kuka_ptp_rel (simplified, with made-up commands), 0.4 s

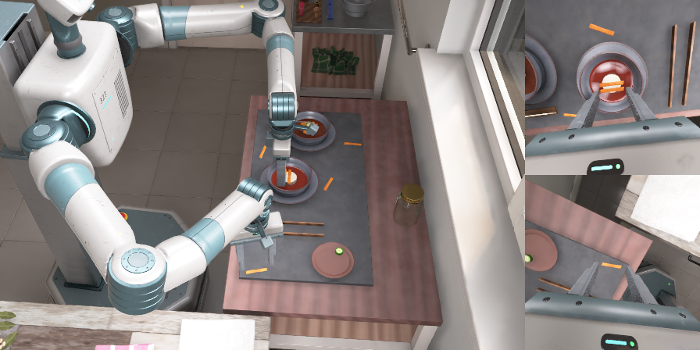R joints 95 50 -107 116 -93 77 -44, 538 -267 68, 0 0 -100, -94 -33 0, 64. L joints 89 23 -100 104 86 -80 85, 565 59 55, 0 0 -100, 8 -100 0, 63. Torso joints 592. Base. Camera 677 -1031 1255, -10 66 -74, 99 14 -1

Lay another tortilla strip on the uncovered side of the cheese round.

R: PTP_REL {A1 -0.03, A2 -0.01, A3 -0.02, A4 0.02, A5 -0.06, A6 -0.03, A7 0.04}
L: PTP_REL {A1 3.46, A2 2.37, A3 2.25, A4 3.13, A5 3.63, A6 -2.88, A7 -2.42}
